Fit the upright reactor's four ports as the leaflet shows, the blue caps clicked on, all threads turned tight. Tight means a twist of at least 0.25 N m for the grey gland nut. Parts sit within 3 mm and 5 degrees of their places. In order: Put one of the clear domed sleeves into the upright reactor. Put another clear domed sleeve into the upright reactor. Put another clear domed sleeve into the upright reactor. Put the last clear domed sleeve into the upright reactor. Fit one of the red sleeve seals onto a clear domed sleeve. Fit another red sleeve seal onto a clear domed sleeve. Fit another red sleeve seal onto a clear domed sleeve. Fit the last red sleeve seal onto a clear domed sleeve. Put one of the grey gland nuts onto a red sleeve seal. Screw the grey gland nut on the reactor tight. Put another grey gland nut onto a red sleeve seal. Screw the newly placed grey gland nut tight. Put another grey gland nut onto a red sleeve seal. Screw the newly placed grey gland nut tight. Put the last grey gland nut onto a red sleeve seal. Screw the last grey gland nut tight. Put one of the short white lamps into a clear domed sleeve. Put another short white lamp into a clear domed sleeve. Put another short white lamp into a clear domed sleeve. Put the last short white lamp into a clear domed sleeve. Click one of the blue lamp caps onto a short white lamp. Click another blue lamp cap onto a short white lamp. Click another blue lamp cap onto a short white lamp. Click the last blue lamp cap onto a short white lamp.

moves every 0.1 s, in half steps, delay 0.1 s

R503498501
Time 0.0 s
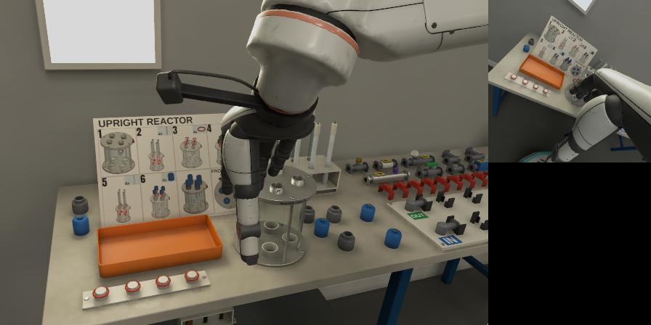C525 R507577368500600500485500599136t521485675i530648677m506649678r482650673l460647646e619500345

hold
Ri501500500m501500500r500485502l500497502
Ri503500500m502500500r501441491l502469509
Ri503500500m503500500r502416458l509424494
Rr503430425l510414454
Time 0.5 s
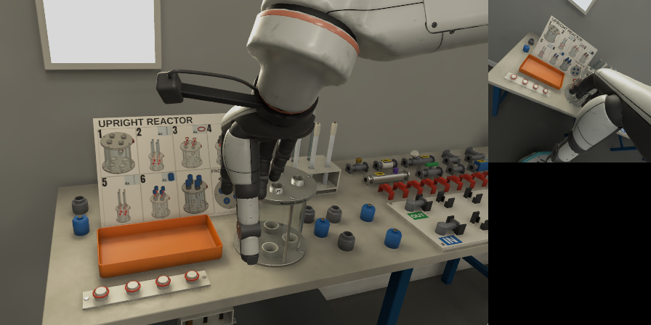C525 R507577368500600500485500599136t521485675i532648677m508649678r483588661l464608655e619500345

Rr502469440l506446436
Rr501494471l501487452
Ri501500500r501500495l500501479
Rr501500497l501500495
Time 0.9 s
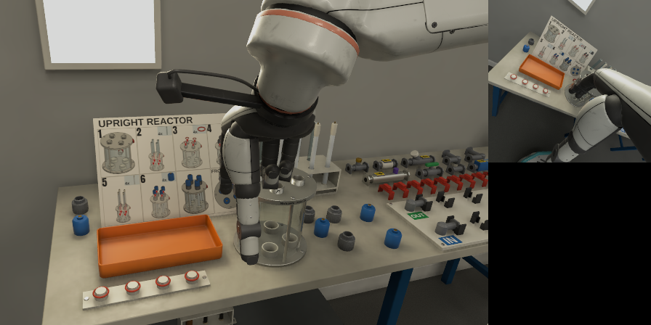C525 R507577368500600500485500599136t521484675i533648677m509649678r485556601l469555591e619500345

Rr501500497l501499496 B503502500
Rr500500497l501500497 B512509500
Rr500500497 B524517500
Rr500500497l500501499 B535525500
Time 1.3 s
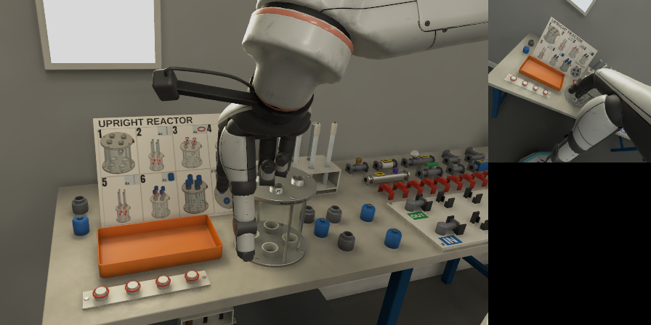C525 R503577372500600500485500599136t521484675i534648677m509649678r486556597l470554585e614500350

R498502505 B542530500
Rr500501498 B546533500
B547534500
B545532501
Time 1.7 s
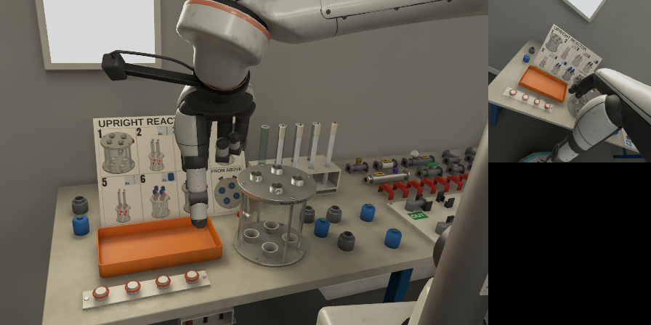C525 R485577390500600500485500599136t521484675i534648677m509649678r486557594l470555585e597500367

B540528501
B531522500
B520515499
B509506500
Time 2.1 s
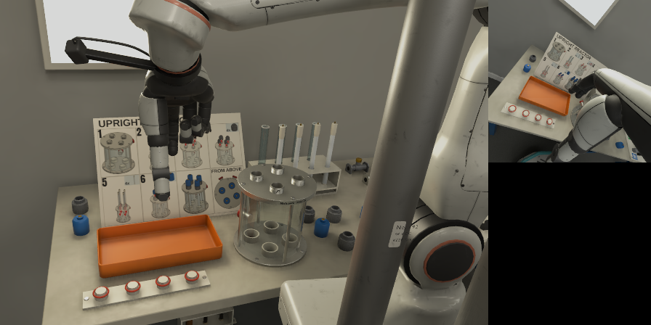C525 R473577403501600499485501599136t521484675i534648677m509649678r486557594l470555585e585500380

hold
hold
hold
hold
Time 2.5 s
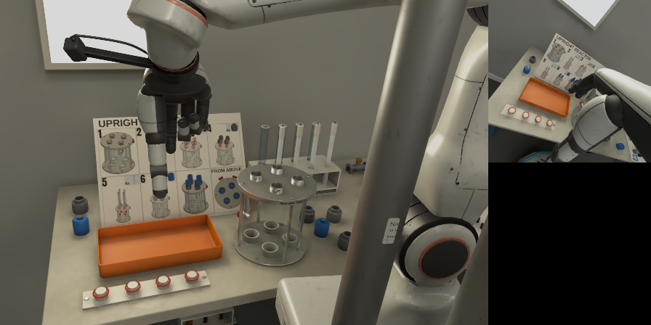C525 R473577403500600500485500599136t521484675i534648677m509649678r486557594l470555585e585500380

hold
hold
R506488508t500502501i500495501m500498500
R510480520t500507501i500489501m500492500
